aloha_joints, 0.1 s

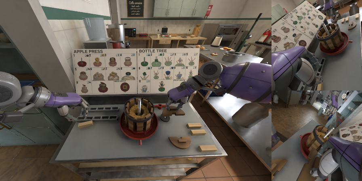R joints 95 78 -80 108 117 -66 -57, 398 -269 163, 0 0 -100, 17 98 0, 18, tips 15 24 124, 15 70 125, 7 44 64, -10 42 57. L joints 119 70 -102 123 95 -50 -3, 416 167 198, 0 0 -100, -57 82 0, 22, tips 15 -28 125, 24 -65 125, 7 -66 125, -10 -40 66. Torso joints 493. Base. Head -12 38. Camera 136 -18 518, 77 -16 -61, -21 -98 0
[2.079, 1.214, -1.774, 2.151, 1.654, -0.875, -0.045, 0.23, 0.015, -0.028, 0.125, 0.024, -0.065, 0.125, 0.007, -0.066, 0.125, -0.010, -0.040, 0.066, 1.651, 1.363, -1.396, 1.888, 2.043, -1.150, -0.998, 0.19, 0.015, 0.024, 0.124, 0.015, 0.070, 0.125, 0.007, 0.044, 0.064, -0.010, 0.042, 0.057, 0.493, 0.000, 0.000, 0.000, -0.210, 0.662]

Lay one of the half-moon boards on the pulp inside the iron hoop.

[2.083, 1.216, -1.771, 2.152, 1.656, -0.878, -0.045, 0.23, 0.015, -0.028, 0.124, 0.024, -0.065, 0.125, 0.007, -0.066, 0.125, -0.010, -0.040, 0.065, 1.804, 1.233, -1.428, 1.805, 2.055, -1.219, -0.897, 0.04, 0.017, 0.044, 0.119, 0.018, 0.050, 0.120, 0.006, 0.044, 0.063, -0.010, 0.041, 0.057, 0.492, 0.000, 0.000, 0.000, -0.208, 0.663]
